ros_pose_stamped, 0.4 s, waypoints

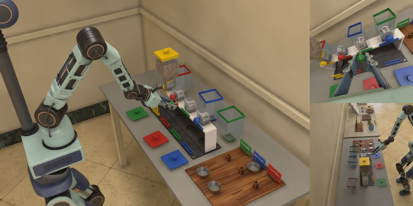R 589 32 973, 76 13 -64, 1 -98 -19, 29. Base. Camera -31 -1219 1945, 32 76 -57, 90 -44 -8
pose: {position: {x: 0.5895, y: 0.0324, z: 0.9727}, orientation: {x: -0.905, y: 0.035, z: -0.415, w: 0.087}}
gripper: {position: 0.0290}
base: {forward: 0.0000, left: 0.0000, turn_left: 0.000}

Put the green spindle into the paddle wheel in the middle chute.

pose: {position: {x: 0.5887, y: 0.0331, z: 0.9263}, orientation: {x: -0.919, y: 0.039, z: -0.382, w: 0.088}}
gripper: {position: 0.0200}
base: {forward: 0.0008, left: -0.0008, turn_left: -0.001}
